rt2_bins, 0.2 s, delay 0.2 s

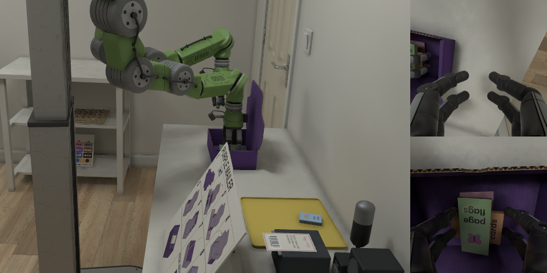R 492 104 34, 1 0 -100, 10 100 0, 73, tips 18 -41 146, 18 47 147, -18 45 147, -18 -46 147. L 494 320 141, 1 -10 -99, -8 99 -10, 31, tips 18 23 147, 18 -23 147, -18 -23 147, -18 23 147. Base. Camera 56 -1511 689, 19 92 -34, 98 -18 5

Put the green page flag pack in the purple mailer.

0 128 128 139 128 128 128 164 128 131 128 128 124 128 128 125 128 128 132 127 128 128 128 128 128 128 193 128 128 128 128 128 128 128 128 128 128 128 128 128 128 128
